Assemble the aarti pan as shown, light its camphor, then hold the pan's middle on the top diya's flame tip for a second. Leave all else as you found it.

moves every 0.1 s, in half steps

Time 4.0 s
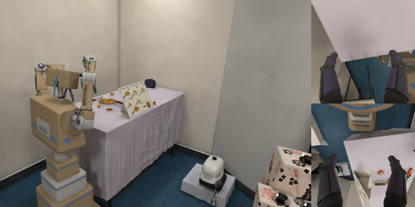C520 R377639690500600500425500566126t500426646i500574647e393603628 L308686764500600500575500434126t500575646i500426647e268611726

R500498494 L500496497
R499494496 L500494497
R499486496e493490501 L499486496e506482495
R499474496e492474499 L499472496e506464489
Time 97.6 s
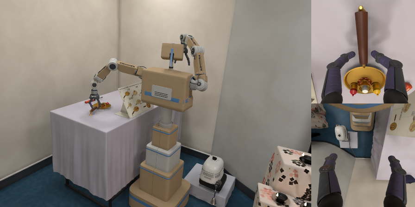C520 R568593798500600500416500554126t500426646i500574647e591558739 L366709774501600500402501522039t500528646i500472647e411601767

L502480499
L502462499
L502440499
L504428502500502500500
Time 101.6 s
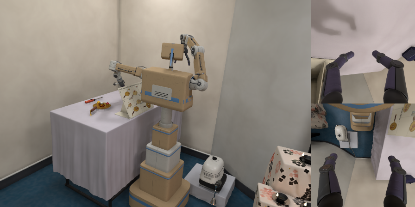C520 R568593798500600500416500554126t500426646i500574647e591557739 L429691870535586538486464592045t500531646i500469647e410609790

L573490556513528502500
L589484563517532504500
L595478558518532506500
L596472549518532508500
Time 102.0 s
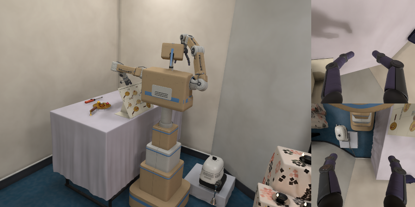C520 R568593799500600500416500554126t500426646i500574647e591558739 L448688884541583539509454588045t500531646i500469647e413612801

L599468547518532508500
L599468544517532507500
L602468544518532506500
L599466538518532508500
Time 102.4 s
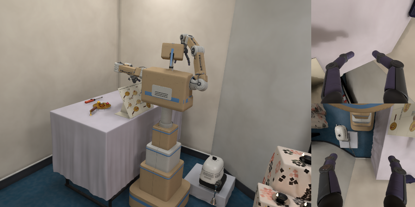C520 R568593799500600500416500554126t500426646i500574647e591557739 L469682893546580539531445577045t500531646i500469647e418615813

L604464531519534510500
L606462522519534513500
L605460514519534515500
L606458512520534517500
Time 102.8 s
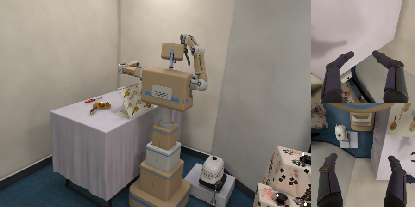C520 R568593799500600500416500554126t500426646i500574647e591557739 L488675898548580538552440561045t500531646i500469647e426620825

L610460511522536516500e561508564
L609460506522536516500
L609458501523536520500
L607460489525536523500
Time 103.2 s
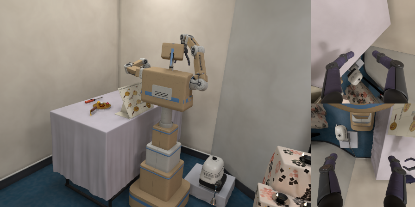C520 R568593799500600500416500554126t500426646i500574647e591557739 L514667900547580538575442531045t500531646i500469647e440621838

Re498506507 L606458482527538525500e578476544
L607458476528538526500e577460537
L605458475532538528500e579446530
L604458470533540529500e582436521
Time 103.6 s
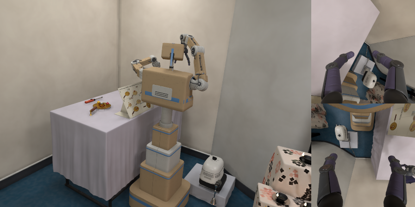C520 R568593799500600500416500554126t500426646i500574647e591557739 L533660896543580542588452501045t500531646i500469647e457613845

L602456465536542532500e588428513
L598454457540542534500e592422502
L594456453544540533500e591424492
L587460454545534527500e583438486
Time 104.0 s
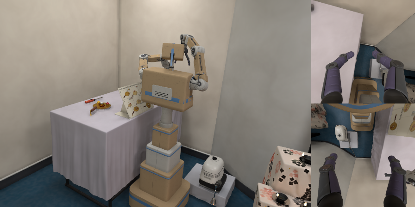C520 R569593799500600500416500554126t500426646i500574647e591558739 L556650888538575554590484459045t500531646i500469647e475597846

L575464458541528520500e572448482
L552474468529520512500e549468486
L530482479517512504500
L512492490507506502500
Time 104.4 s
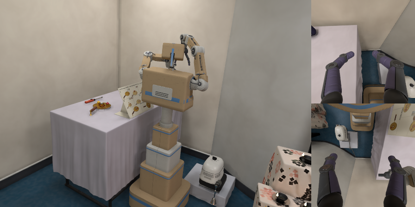C520 R568593798500600500416500554126t500426646i500574647e591558739 L566645883540567563584500446045t500531646i500469647e486589843

hold
hold
hold
hold
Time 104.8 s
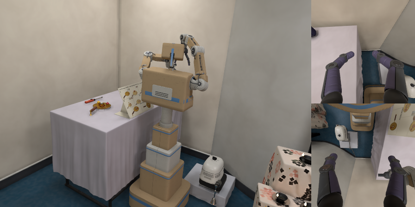C520 R568593799500600500416500554126t500426646i500574647e591558739 L566645883540567563584500446045t500531646i500469647e487589843

hold
hold
L500496494
hold
